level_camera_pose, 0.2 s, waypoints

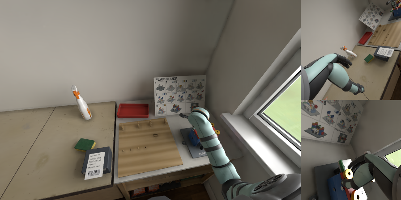R 295 560 402, 1 100 0, 74 -1 67, 33, tips 12 17 104, 18 62 105, 3 62 105. L -468 280 61, 0 100 0, -14 0 -99, 64, tips 13 -1 104, 17 -78 106, 3 -77 105. Base. Head -22 36. Camera 1398, 3 66 75, 100 -4 0
R574640350501600500574499567033t500500500i500500500m500500500 L383570265500600500486500401064t500500500i500500500m500500500 B500500500 E500500

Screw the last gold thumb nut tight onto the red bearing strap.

R574640350500600500542500591033 E501500
